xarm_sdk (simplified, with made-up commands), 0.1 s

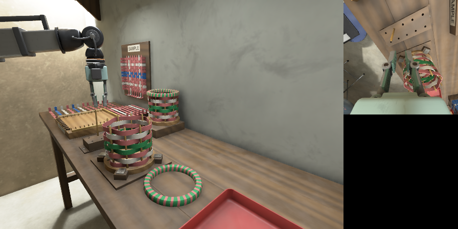R 607 -219 182, 0 -1 -100, 92 -38 0, 20. Base. Camera 364 -893 327, 65 71 -28, 74 -67 0
arm.set_servo_cartesian([607.0, -218.9, 181.6, -179.9, 0.3, 67.7])
arm.set_gripper_position(177)
base.move(0.0, 0.0, 0.0)

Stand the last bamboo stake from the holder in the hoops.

arm.set_servo_cartesian([598.6, -186.7, 181.6, -180.0, -0.1, 72.2])
base.move(-0.1, 0.0, 0.0)
